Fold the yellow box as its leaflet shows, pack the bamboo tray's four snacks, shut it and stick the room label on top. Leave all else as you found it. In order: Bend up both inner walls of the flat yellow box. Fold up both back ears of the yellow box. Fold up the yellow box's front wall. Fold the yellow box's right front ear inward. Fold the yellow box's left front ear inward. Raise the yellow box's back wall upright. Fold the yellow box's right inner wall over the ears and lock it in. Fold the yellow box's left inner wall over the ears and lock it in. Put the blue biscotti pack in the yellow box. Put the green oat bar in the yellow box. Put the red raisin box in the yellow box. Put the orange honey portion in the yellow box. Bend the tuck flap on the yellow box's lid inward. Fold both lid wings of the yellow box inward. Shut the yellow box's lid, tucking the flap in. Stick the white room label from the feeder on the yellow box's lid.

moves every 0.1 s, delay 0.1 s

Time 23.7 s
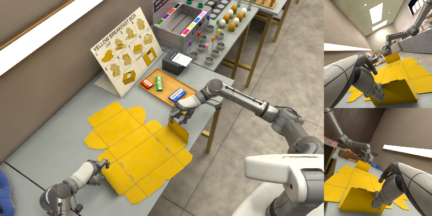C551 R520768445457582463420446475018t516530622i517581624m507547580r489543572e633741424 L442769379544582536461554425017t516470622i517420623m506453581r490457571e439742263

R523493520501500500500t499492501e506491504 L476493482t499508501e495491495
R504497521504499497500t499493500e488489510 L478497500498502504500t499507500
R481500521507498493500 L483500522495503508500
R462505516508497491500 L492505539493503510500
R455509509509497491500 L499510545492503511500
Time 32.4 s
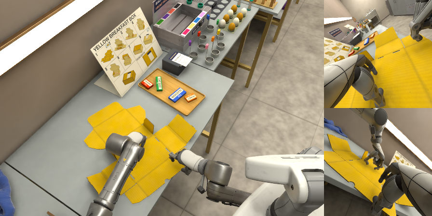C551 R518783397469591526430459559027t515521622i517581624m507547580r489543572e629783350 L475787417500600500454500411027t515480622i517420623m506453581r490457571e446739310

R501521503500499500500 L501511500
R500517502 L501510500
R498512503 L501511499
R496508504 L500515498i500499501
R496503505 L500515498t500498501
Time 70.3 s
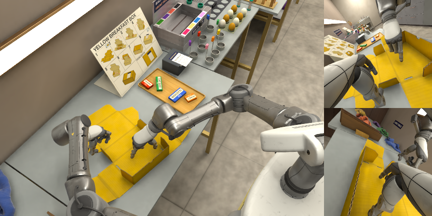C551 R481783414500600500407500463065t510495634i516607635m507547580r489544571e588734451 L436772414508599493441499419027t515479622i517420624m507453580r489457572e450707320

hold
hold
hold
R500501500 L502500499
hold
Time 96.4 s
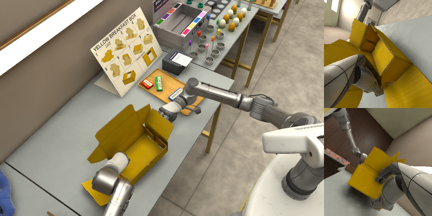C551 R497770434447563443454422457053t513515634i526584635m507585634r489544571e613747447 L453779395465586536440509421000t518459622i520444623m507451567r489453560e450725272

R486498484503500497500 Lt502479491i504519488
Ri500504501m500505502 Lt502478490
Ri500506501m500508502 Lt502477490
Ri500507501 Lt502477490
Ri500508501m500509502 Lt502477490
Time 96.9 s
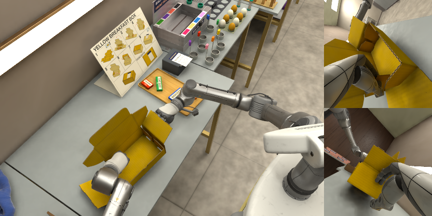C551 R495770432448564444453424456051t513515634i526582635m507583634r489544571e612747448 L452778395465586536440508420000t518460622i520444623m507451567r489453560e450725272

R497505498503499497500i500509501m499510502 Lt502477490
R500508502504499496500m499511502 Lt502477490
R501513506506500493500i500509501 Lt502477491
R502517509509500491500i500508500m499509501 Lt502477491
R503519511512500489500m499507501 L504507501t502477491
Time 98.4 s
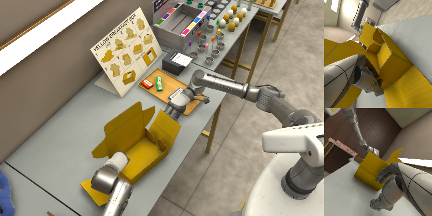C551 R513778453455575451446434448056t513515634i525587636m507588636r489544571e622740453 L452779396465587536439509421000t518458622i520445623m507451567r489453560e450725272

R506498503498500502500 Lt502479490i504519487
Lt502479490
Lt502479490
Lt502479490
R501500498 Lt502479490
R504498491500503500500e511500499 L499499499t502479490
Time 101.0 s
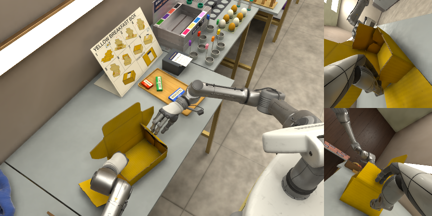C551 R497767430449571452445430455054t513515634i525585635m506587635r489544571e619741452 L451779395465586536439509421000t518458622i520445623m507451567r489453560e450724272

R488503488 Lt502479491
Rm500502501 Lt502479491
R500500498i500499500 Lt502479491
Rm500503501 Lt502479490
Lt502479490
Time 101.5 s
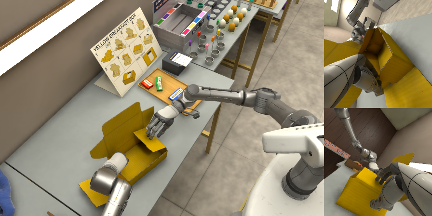C551 R494768426450572452444431454055t513515634i526587635m506586635r489544571e617741452 L451779395465586536439509421000t518458622i520445623m507451567r489453560e450724272

Lt502479490
R498502495499500501500 Lt502479490
R496504490498500502500m501502500 Lt502479490
R495506489498500502500 Lt502479490
R494507491 Lt502479491
R494509493504500496500m500500501 Lt502479491
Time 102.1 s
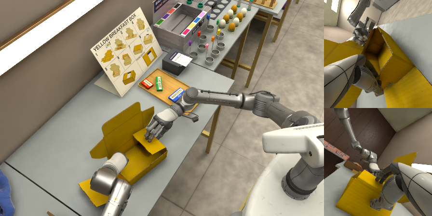C551 R492770423448569451446428456056t513515634i526587635m507589635r489544571e615745450 L451779395465586536439509421000t518458622i520445623m507451567r489453560e450724272

R495509494509500490500m500499501 Lt502479490
R495509495512500487500i499500500m500498500e487467521 Lt502479490
R495507495513500486500 Lt502479490
R495505494514500485500t500500499 Lt502479490
R495504494515500485500m499499500 Lt502479490
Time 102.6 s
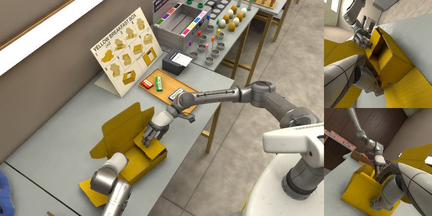C551 R490775421465587466433451444056t513514634i525587635m507587635r489544571e609730458 L451779395465586536440509421000t518458622i520445623m507451567r489453560e450724272

R496503495515500485500 Lt502479490
R496502496514500486500m499499500 Lt502479490
R498501498510501490500 Lt502479490
Rt500502500m500499500 Lt502479490
Lt502479490
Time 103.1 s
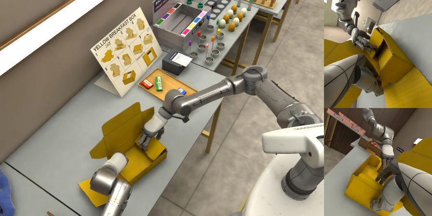C551 R489776420483597484426476438057t513514633i525587635m506587635r489544571e600718462 L451779395465586536440509421000t518458622i520445623m507451567r489453560e450724272

Lt502479490i504518488
Rt500502501 Lt502479490
Lt502479490
Lt502479490
R501500499 Lt502479490
Lt502479490
Lt502479490
Lt502479490
Lt502479490
Rt500500499i500497500 L501503499t502479490
R501500500501499499500i500493500 L501502500t502479490
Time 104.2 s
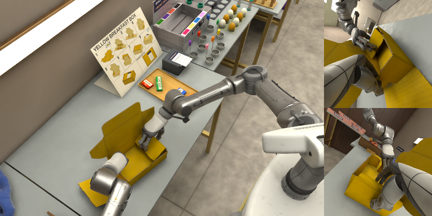C551 R489776420482597484426476438056t513515634i525587635m507587635r489544571e600718462 L451779395465586536439509421000t518458622i520445623m507451567r489453560e450724272

R501499500502499498500i500490500m501500500 L500501500t502479490
R501499500502500498500t501509500i500498500m500497500r500500499 L499500501t502479490
R502499500502500498500t501510500i500502500r500500498 L499499501t502479490
R502499500502500498500t501512499i500501499m500495499r500500497 L500498501t502479490
R502499500502500498500t500509499i500496499m500496499 L500497500t502479490
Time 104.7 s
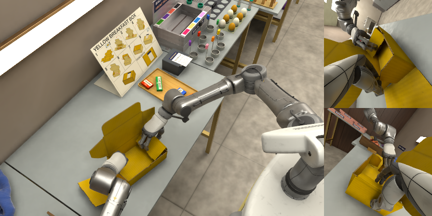C551 R490777421486598487425481436050t513518634i525584635m507585635r489544570e599716463 L451779395465587536440509421000t518458622i520445623m507451567r489453560e449724272

R502499500502500498500t500509499i500494499m500494499r500500498 Lt502479490
R502499500502500497500t500509499i500494500m500494499r500501498 Lt502479490
R502499500502500497500t500510499i500494500m500494499 Lt502479490
R502499500502500498500t500511498i499494499m500494499r500501498 Lt502479490
R502499500503500498500t500512498i499493499m500494499 Lt502479490
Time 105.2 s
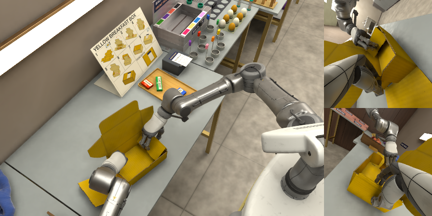C551 R490777422490599490424486436039t514524634i526579635m507579634r489545567e597714463 L450778395466587536439509421000t518458622i520445623m507451567r489453560e449723272

R502499500503500498500t499512498i499493499m500494499 Lt502479490
R502499500502500498500t499512498i500493499m500494499r500500499 Lt502479490
R502499500502500498500t499513497i500492499m500493499r500500499 Lt502479490
R502499501502500498500t499514496i500491498m499493498 Lt502479490
R502499500502500498500t499515496i499491498m499492498r500500499 Lt502479490
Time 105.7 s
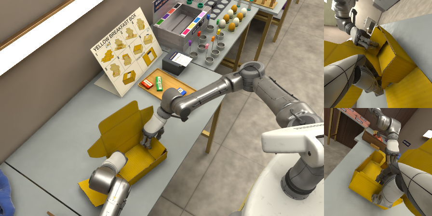C551 R491777422494600494424491435028t515530633i525574635m507574634r489545565e596713463 L451778395466587536439509421000t518458622i520445623m507451567r489453560e449723272

Rt498516496i499490498m499491498r500500499 Lt502479490
Rt498517496i499490498r500500498 Lt502479490
Rt498518495i499489498m500490497 Lt502479490
Rt498520494i499488497m500489496r500501498 Lt502479490
Rt498518495i499489497r500501498 Lt501479490
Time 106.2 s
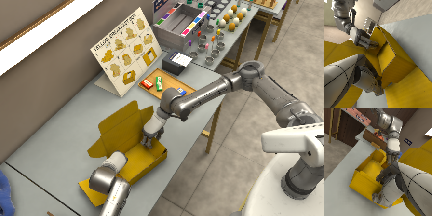C551 R492777422495600496424493435024t516532633i526571635m507572635r489545563e596713463 L451778395466587536439509421000t518458622i520445623m507451567r489453560e449723272

Rt497514496i499492498m500493498 Lt501479490
Rt496510498i499495499m500495499 Lt501479490
Rt496513496i499492498m500494498 Lt501479490
R500500501t498523492i498487496m499489495 Lt501479490
R500501501501500499500t498526490i498486495m499487494 Lt501479490
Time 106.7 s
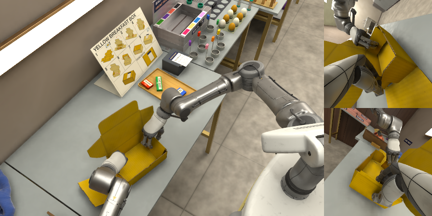C551 R492777422495600496424493435022t516532633i526570635m507571635r489546561e595713463 L450778395466587536439509421000t518458622i520445623m507451567r489453560e449723272

R501501501t498527490i498485495m499486494 Lt501479490
R502500501t497525490m499487495r500501499 Lt501479490
R503499502499500501500t497524491 Lt501479490
R503499502498500503500t496524491 Lt501479490
R503498502495500506500t496524491i498489496 Lt501479490
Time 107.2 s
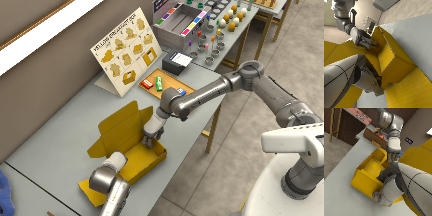C551 R492777424496600496424494435012t516537632i525565634m507565633r489547560e596713463 L450778395466587536440509421000t518458622i520445623m507451567r489453560e449723272

R503498502492500508500t496524491m500490496 Lt501479490
R504497502489500510500t495524491i498488496 Lt501479490
R504497502488501512500t495524490 Lt501479490
R503498502488501512500t495524491m499489495 Lt501479490
R503498502490501511500t494523491 Lt501479490
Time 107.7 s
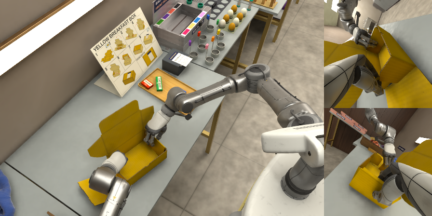C551 R493777424480596481427472438011t517538632i525565634m507565634r489548561e606719463 L451778395466587536439509421000t518458622i520445623m507451567r489453560e449723272

R502498501493500508500t494523491e510513496 Lt501479490
R502499501495500505500t493523491 Lt501479490
Rt493522491 Lt501479490
R501499499t492522491 Lt501479490
Rt492522491 Lt501479490
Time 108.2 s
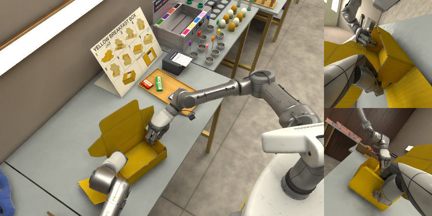C551 R493777425471592473430460441011t517539632i525565635m507565635r489547561e609723462 L451778395466587536439509421000t518458622i520445623m507451567r489453560e449723272

Rt492522491 Lt501479490
Rt491522491 Lt501479490
Rt491522491 Lt501479490
R501498499t491522491 Lt501479490
R501497499t490521491 Lt501479490
Rt490521491 Lt501479490
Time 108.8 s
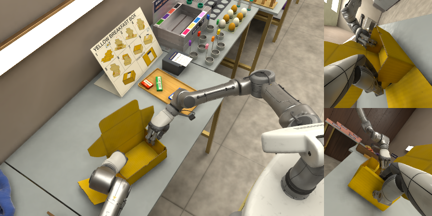C551 R493776424471592473430460440010t517539632i525565635m507565635r489547561e609723462 L451778395466587536439509421000t518458622i520445623m507451567r489453560e449723272

Rt490521491 Lt501479490
Rt490521491m499489494 Lt501479490
Rt496518494i499489496m499490495 Lt501479490
R499499497503500496500t495509498i500495499m500495498 Lt501479490
R497500495508500491500t500499500i500501500m501500500r500500499 Lt501479490
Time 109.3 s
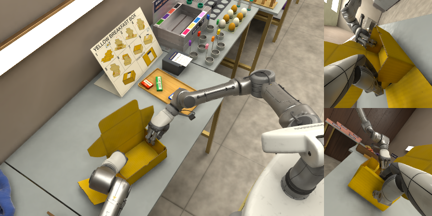C551 R493776424473593475429463440010t517538632i526565635m507565635r489547561e608721462 L451778395466587536439509421000t518458622i520445623m507451567r489453560e449723272

R496499494511501488500m500501500r500500501 Lt501479490
R496499495511501487500t500500499i499501500m500501500r500500501 Lt501479490
R497499496511500488500i500501500m499501500 Lt501479490
R498499497511500489500t500502499i500502500m500502500e475483500 Lt501479490
R499499497507500493500i500502500 Lt501479490
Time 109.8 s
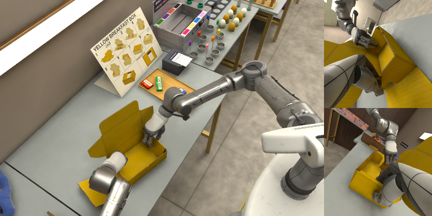C551 R492777423495600495424493436019t516533633i525568635m507568635r489547561e596711464 L450778395465587536440509421000t518458622i520445623m507451567r489453560e449723272

R500498498503500497500t501503499i500502500 Lt501479490
Rm500501499 Lt501479490
Rt501505498 Lt501479489
Rt501505498 Lt501479489
Rt501505498i500499500m500499500 Lt501479489
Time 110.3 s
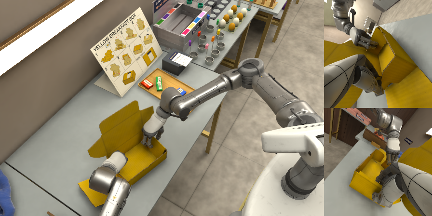C551 R492777423496600496424495435021t516533632i525570635m507570634r489547561e595710464 L450778395465587536440509421000t518458622i520445623m507451567r489453560e449723272

R501499500500500501500t500501501m499500500r500496510 Lt501479490
R502499500497500503500t500510498i499494498m499495498r500497508 Lt501479490
R503499501495500506500t502521494i499489497m499490497r500498503 Lt501479490
R503499501494500507500t503527490i498487496m500488495r500500497 Lt501479489
R503499501493500507500t502524491r500500497 Lt501479489
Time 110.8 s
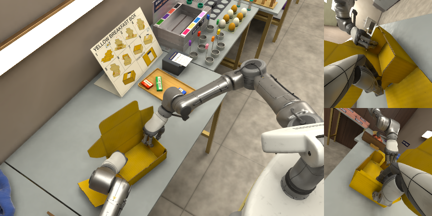C551 R492777424489599491424486436012t517538632i525566634m507566634r489544566e599712464 L450778395465587536440509421000t518458622i520445623m507451567r489453560e449723272

R502499501493500507500t501523491i498488496m499489495r500501497 Lt501479489
R502499501493500507500t501522492i499487496m499488496r500501497 Lt501479489
R502498501494500507500t501522491m499488495 Lt501479490
R502498501494500506500t501521491r500501497 Lt501479490
R502499501495500506500t500520492 Lt501479490
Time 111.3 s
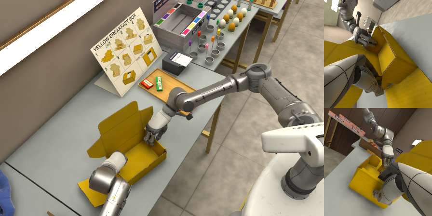C551 R493776424479596480427471438008t517541631i526565635m507565634r489545563e605717463 L450778395465587536440509421000t518458622i520445623m507451567r489453560e449723272

R501498501495500506500t500520492m499488494r500501498 Lt501479489
R501498500496501504500t500519492i497487495 Lt501479489
R501498500497501503500t500519493 Lt501479490
R502499500497500503500t500519493r500500499 Lt501479490
R502499500496500503500t499519492m500487493 Lt501479490
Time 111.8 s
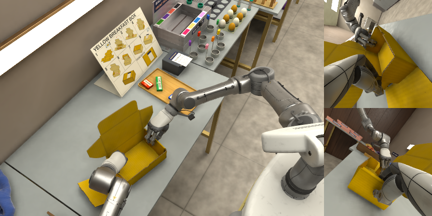C551 R493776424472592474430462440008t517542631i525565635m506566635r489547561e608720462 L450778395465587536440509421000t518458622i520445623m507451567r489453560e449723272

Rt499518492 Lt501479490
Rt499518493 Lt501479490
Rt498517493 Lt501479490
Rt498516494 Lt501479489
Rt498516494 Lt501479489
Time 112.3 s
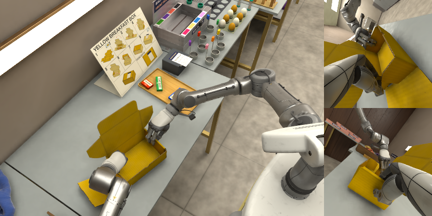C551 R493776425471592473430460441005t518543631i525564635m507564634r489547561e609722462 L450778395465587536440509421000t518458622i520445623m507451567r489453560e449723272

R500499499499500501500t497515494 Lt501479489
R501499499497500503500t497515494 Lt501479490
R501499500496500504500t497515494 Lt501479490
R501498500t497515494 Lt501479490
Rt496515494 Lt501479489
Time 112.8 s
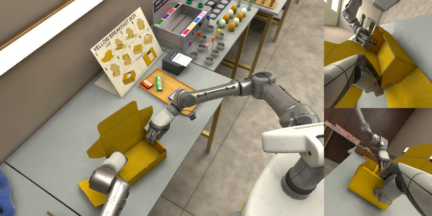C551 R493776425468590470432456442005t518543631i525564635m507564634r489547560e610724461 L450778395465587536440509421000t518458622i520445623m507451567r489453560e449723272

R500498499499501501500t496515494 Lt501479489
Rt496514495 Lt501479490
Rt496514495 Lt501479490
Rt496514495 Lt501479490
R500499498501500499500t495512496i499489496m499489494e495496502 Lt501479489
R499502497506500494500t494509497i499491496m499490494e487484506 Lt501479489
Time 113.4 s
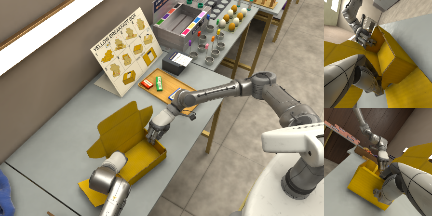C551 R493776425468590470431456442005t518543631i525564635m507564634r489547560e610723461 L450778395465587536440509421000t518458622i520445623m507451567r489453560e449723272

R498505497509500490500t494507498i499492497m500491495 Lt501479490
R498507497509500490500t493506498i499493497m500492495 Lt501479490
R500508497507500492500t493505498 Lt501478490
R501508497505499495500t492504499m499493496e488493501 Lt501478489
R502510497503499496500t492503499i499494498 Lt501478489
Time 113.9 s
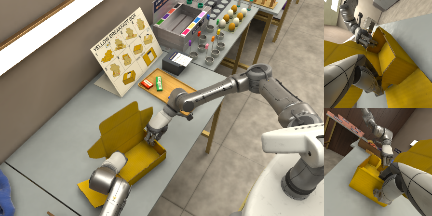C551 R492778425479596482426473438005t518543631i525564635m507565634r489546558e604715464 L450778395465587536440508421000t518458622i520445623m507451567r489453560e449723272

R502510498t492503499 Lt501478489
Rt500507497i499495498m499495497 Lt501478489
Rt500509497i499492498m499492497 Lt501478489
Rt500509497 Lt501478489
Rt500508498 Lt501478489
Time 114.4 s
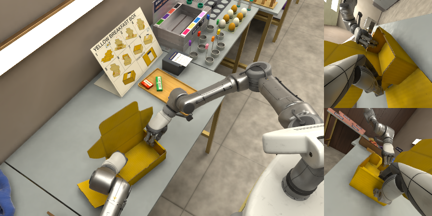C551 R493778425480597484426474438005t518544631i526565635m507566635r490546558e603714464 L450778395465587536440508421000t518458622i520445623m507451567r489453560e449723272

Rt500508498 Lt501478489
R501510497t500508497i498492497 Lt501478489
R501513497t500508497 Lt501478489i504518489
R502516497t500508497 Lt501478489
Rt500508497 Lt501478489
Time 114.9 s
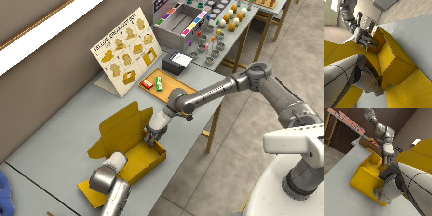C551 R493778425479597484426474438004t518545631i526565635m507565635r489546558e603715464 L451778395465587536440508421000t518458622i520445623m507451567r489453560e449723272

Rt500507498 Lt501478489i504518488
Rt500507498 Lt501478489
Rt500507498 Lt501478489
Rt500507497 Lt501478489
Rt500507497 Lt501478489
R502512497499499497500t500507497 Lt501478489
R502503498497499499500t500507498 Lt501478489
R502495498495499501500t500507498 Lt501478489
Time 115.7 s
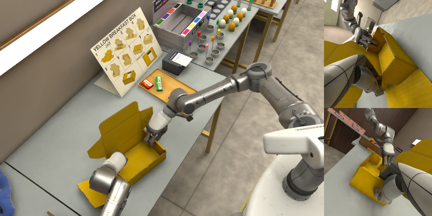C551 R493778425479596484427473438004t518545631i526565635m507566635r489546559e604715464 L451778395465587536440508421000t518458622i520445623m507451567r489453560e449723272

R502493498494499503500t500508498 Lt501478489
R502493499495500503500t500510497m500493497 Lt501479489
R502496499497500502500t500510497 Lt501478489
Rt500510497 Lt501478489
Rt500510497 Lt501478489
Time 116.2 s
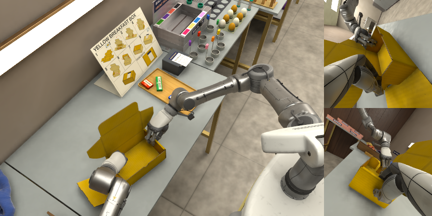C551 R493776424475594477428466439005t518544632i525564635m507565635r489547560e606717464 L450778395465587536440508421000t518458622i520445623m507451567r489453560e449723272

Rt500510497 Lt501478489
R502500501t500510497 L503500501t501478489
R505499507500498500500t500510496 L506500502500498500500t501478489
R508499514500495500500t500510496 L509499504500496500500t501478489
R511500522500493500500t500510496 L513499506500493500500t501479489
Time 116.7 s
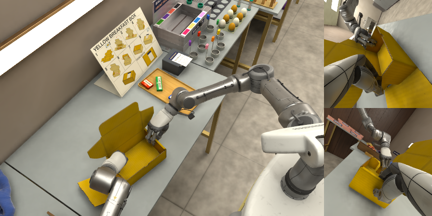C551 R494776427476594476430466437004t518544631i526565635m507565635r489547560e607717463 L452778396465587535442509419000t518458622i520445623m507451567r489453560e450726273

R514500526500492500500t500509497m499492496 L515500507500492501500t501479489
R513499525500493500500t500508497 L514500506500492501500t501479489
R511500519500495500500t500508497i498490497e498499500 L510500504500494501500t501479489
R506503510502497498500t500508497e494496501 L505500501t501478489
R503507503504499496500t500508497 Lt501478489
